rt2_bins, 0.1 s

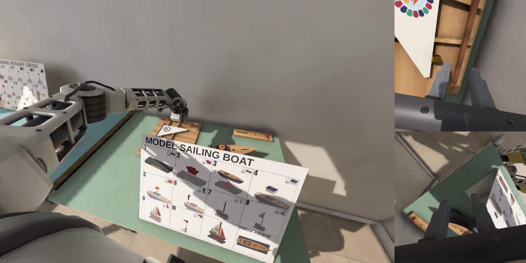R 339 -269 1173, 0 0 -100, -95 32 0, 33. L 645 295 887, 46 4 -88, 88 8 47, 29. Base. Head 19 44. Camera 118 27 1346, 68 24 -69, 33 -94 0

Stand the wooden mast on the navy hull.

0 128 128 128 128 128 128 178 132 128 121 128 128 127 188 128 128 128 128 128
